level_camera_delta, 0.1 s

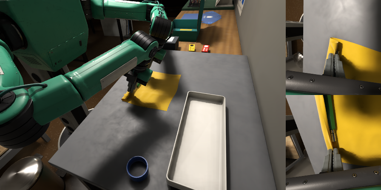R -87 383 493, -34 93 14, 86 37 -36, 2. L -21 379 641, -35 93 15, 85 38 -36, 2. Camera 417, -6 65 76, 100 10 0

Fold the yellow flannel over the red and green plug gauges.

R504502498501500503514 L504502498501500503511
